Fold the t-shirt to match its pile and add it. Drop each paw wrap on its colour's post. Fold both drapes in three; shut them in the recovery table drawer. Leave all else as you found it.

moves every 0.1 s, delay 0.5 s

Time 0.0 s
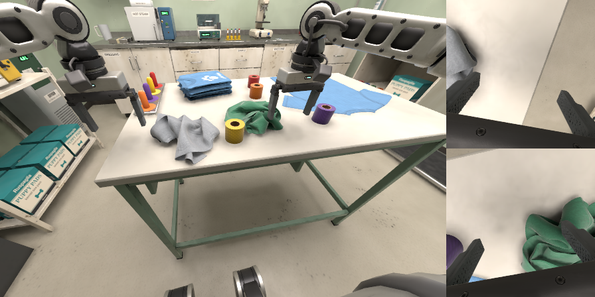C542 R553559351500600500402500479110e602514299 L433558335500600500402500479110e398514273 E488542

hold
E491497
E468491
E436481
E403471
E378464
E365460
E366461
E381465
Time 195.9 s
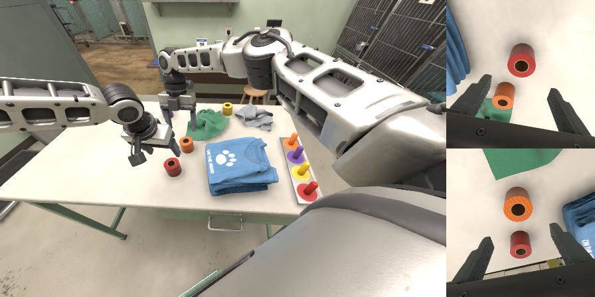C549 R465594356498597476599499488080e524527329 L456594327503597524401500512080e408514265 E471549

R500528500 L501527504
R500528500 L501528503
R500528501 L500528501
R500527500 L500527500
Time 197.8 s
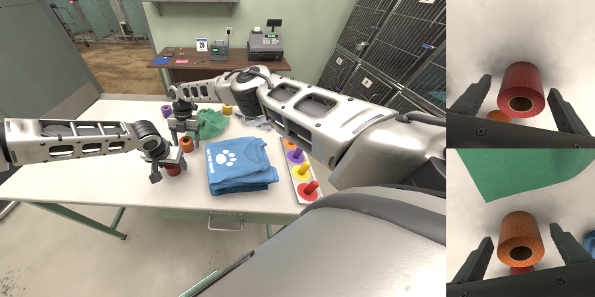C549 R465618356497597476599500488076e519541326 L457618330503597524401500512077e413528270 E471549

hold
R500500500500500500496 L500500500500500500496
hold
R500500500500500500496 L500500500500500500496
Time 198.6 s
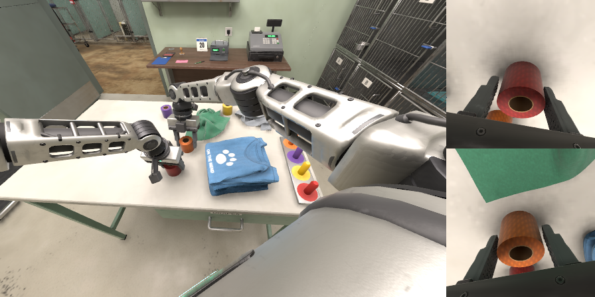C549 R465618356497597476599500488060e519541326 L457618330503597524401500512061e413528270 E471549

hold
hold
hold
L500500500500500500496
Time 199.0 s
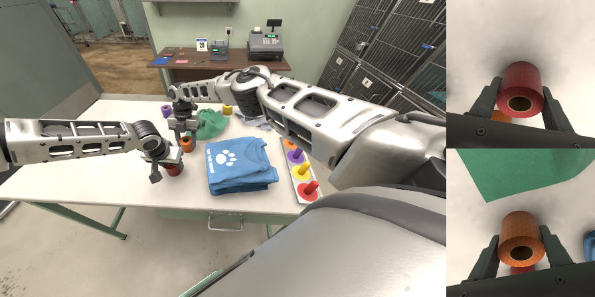C549 R465618356497597476599500488053e519541326 L457618330503597524401500512053e413528270 E471549

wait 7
R500488500 L500489499e499490499
R501474501 L500477498e497482497
R504461502 L500467497e494478494
R507457502 L500463496e494478493
R509461503e513473505 L500465497e495478493
R511470503 L500472497
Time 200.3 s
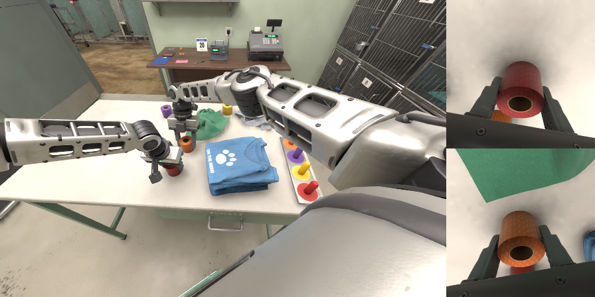C549 R465617356497597475599500488053e519541326 L457617330503597524401500512052e413528270 E471549

R518479504 L500479497
R526486506 L500483497
R535489507 L501486497
R542490508e538487505 L502487497
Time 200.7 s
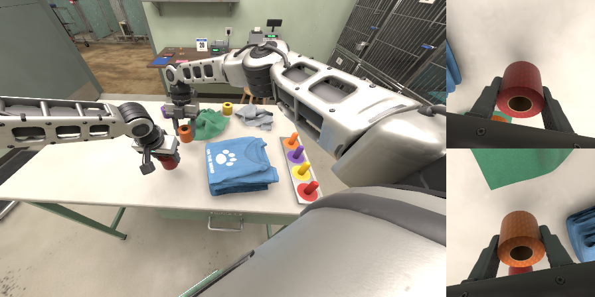C549 R467601357496597476599501488053e525531329 L456603329503597525401500512052e411519268 E471549

R547493508 L501489497
R549495506 L501491497
R547497504 L501494497
R545498503e537494496 L501496497
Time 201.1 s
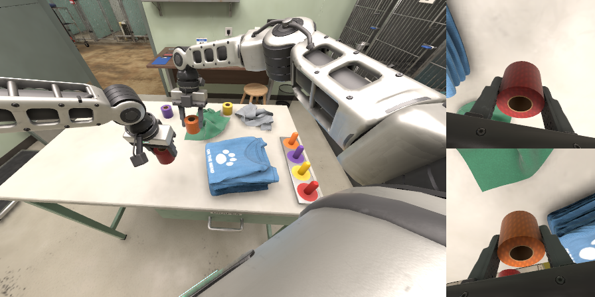C549 R476592359497597476599500488053e534523331 L456594327503597524401500512052e409514265 E471549

R543499502 L501497497
R541500501 L501497497
R542500501 L501497498
R542500501 L501497498
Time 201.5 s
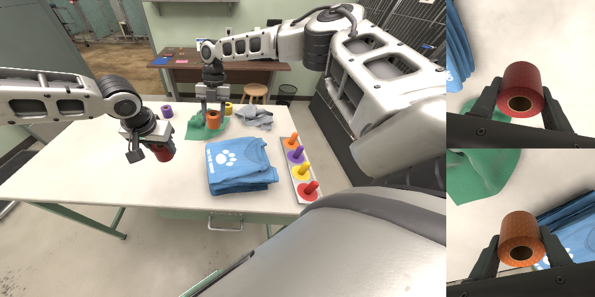C549 R497589362496597476599500488053e552519333 L457589326503597524401500512052e408511264 E471549

R542500501e530500489 L501498497
R542500501e528499488 L500498497
R542500500 L500498497
R542501500 L501498497
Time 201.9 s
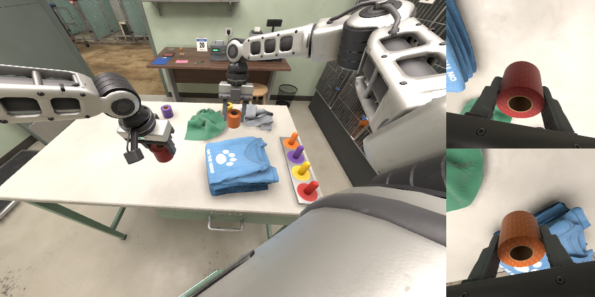C549 R515589362497597476599500488053e568518330 L457588325503597524401500512052e408510263 E471549

R542502500 L501499498
R542501500 L501499498
R542501500
R541501500 L500499498
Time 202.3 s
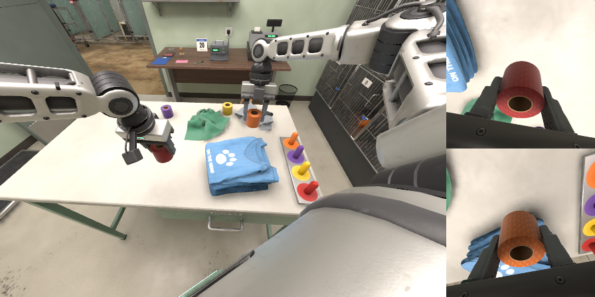C549 R534589363496597476599500488053e582518325 L458587324503597525401500512052e408509263 E471549

R533502500 L500500498
R522501500
R511500500 L500500499
hold
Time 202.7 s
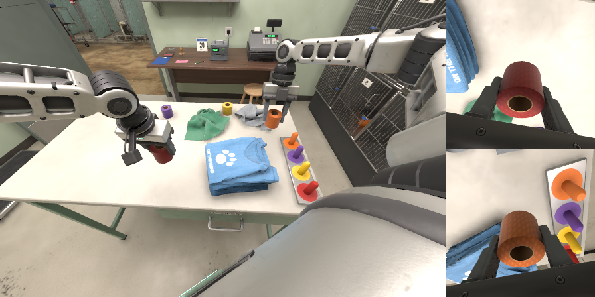C549 R552590362496597475599500488053e593521319 L458586323503597524401500512052e407508262 E471549

R500500500
hold
hold
hold
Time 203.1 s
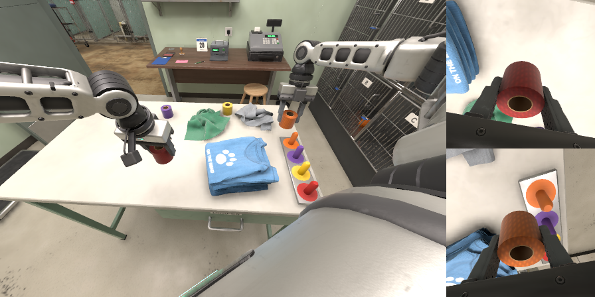C549 R565590362497597475599500488053e600524313 L458586322503597524401500512052e407508262 E471549

R506500499
R513501498
R519503497
R521504496
R518506496
R513508497
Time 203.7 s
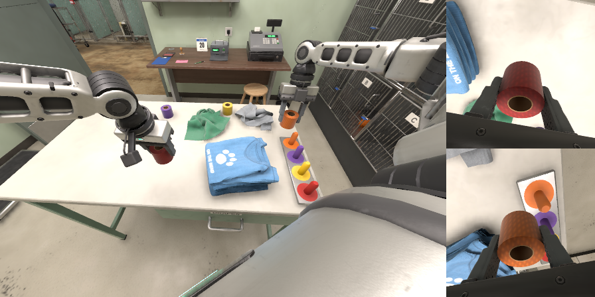C549 R565590362497597475599500488053e601524313 L458586322503597524401500512052e407508262 E471549

R508512499
R504515500
R502518500
R501519500
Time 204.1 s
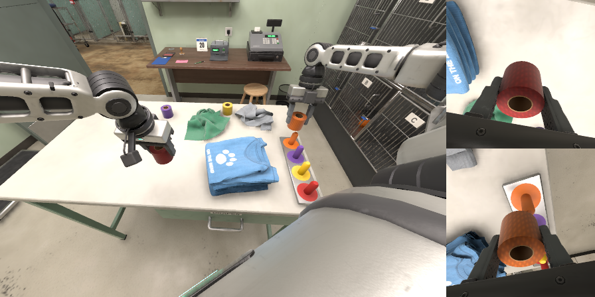C549 R574592361497597475599500488053e604525310 L458586322503597524401500512052e407508262 E471549

R500519500
R500520500
R500520500
R500518500
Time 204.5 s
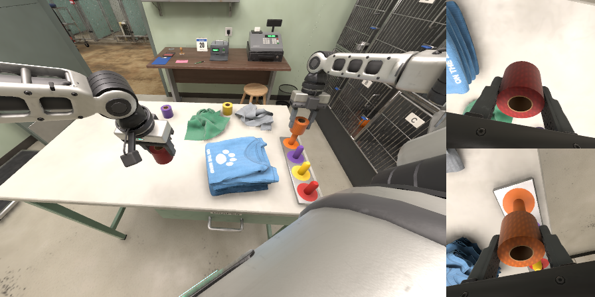C549 R577597360497597475599500488053e605527309 L458586322503597524401500512052e407508262 E471549

R500514500
R500510500
R500505500
hold
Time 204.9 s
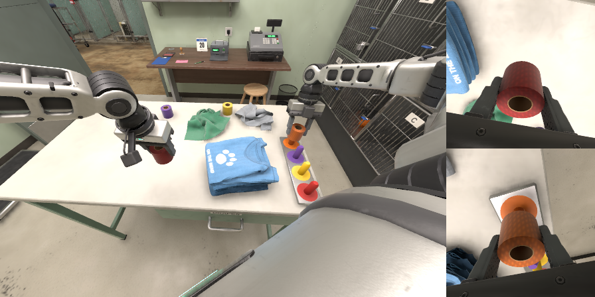C549 R577606360497597475599500488053e604528310 L458586322503597524401500512052e407508262 E471549

hold
hold
hold
R499499500
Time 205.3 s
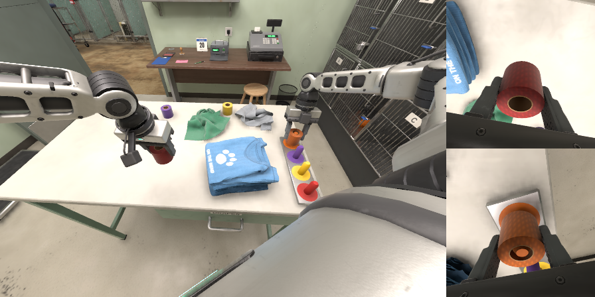C549 R577612360497597475599500488053e602529312 L458586322503597524401500512052e407508262 E471549

hold
hold
R500500500500500500523
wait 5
R500486500
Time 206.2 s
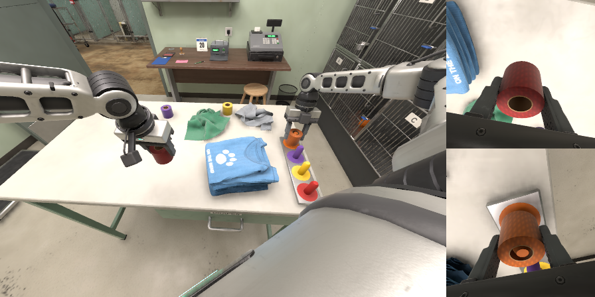C549 R577612360497597475599500488057e602530312 L458586322503597524401500512052e407508262 E471549

R500472500
R500463500
R499463500501500500500
R496474503506499500500
R491487506511497500500
R483493512513496500500
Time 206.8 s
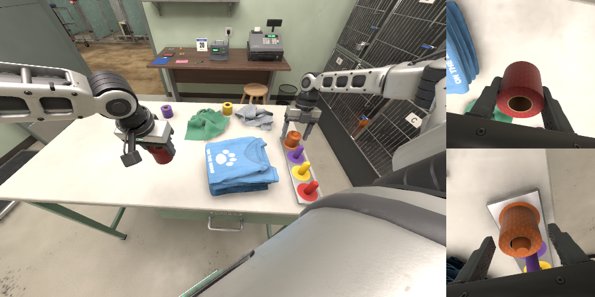C549 R577609360497597475599500488076e603529311 L458586322503597524401500512052e407508262 E471549

R475495517514496500500
R468496522515496501500
R464497525515496501500
R461497527515496501500
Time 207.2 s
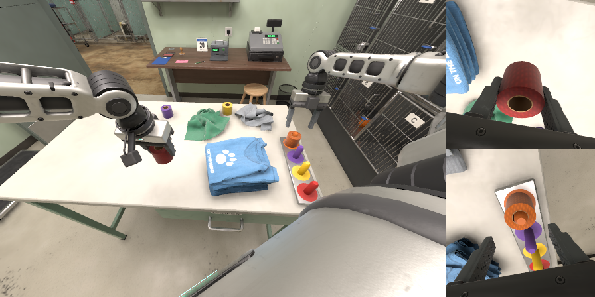C549 R576595361497598480599501488076e607528307 L458586322503597524401500512052e407508262 E471549

R461498528516496501500
R463499528516496501500e482493516
R465500527515496500500
R466501527515496500500
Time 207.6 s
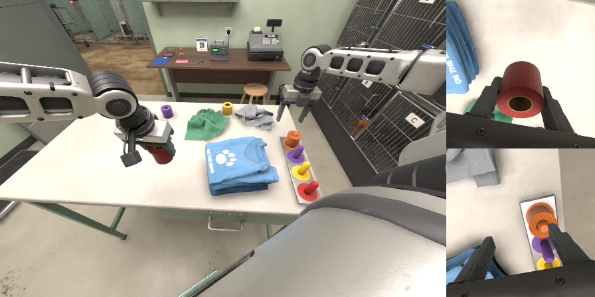C549 R566593368497600500600503494076e606527307 L458586322503597524401500512052e407508262 E471549

R467503527514497501500
R467503529515497501500
R466505530515496501500
R465507531515496501500
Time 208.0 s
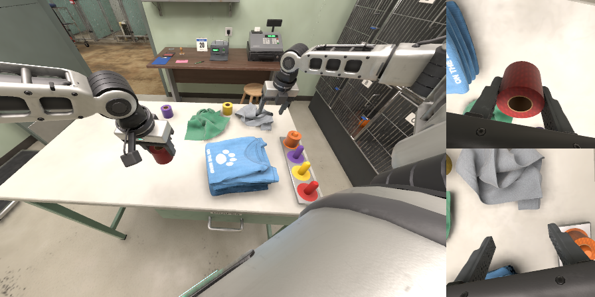C549 R549592380496597523600504501076e599525314 L458586322503597524401500512052e407508262 E471549

R465507533515496501500
R464508534515496500500e465508515
R466509533514497500500e463510514
R473508527511498500500e469510510
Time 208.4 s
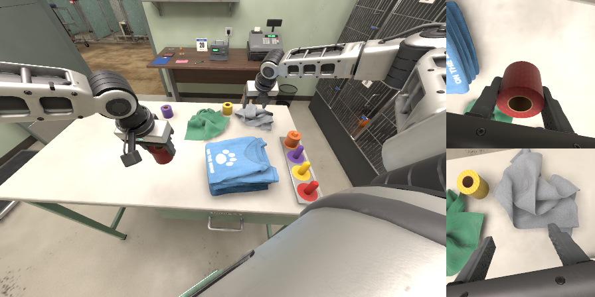C549 R535593392494590544600503507076e590524322 L458586322503597524401500512052e407508262 E471549

R481505519508498501500
R491502510
R498501503502500500500
R501500501
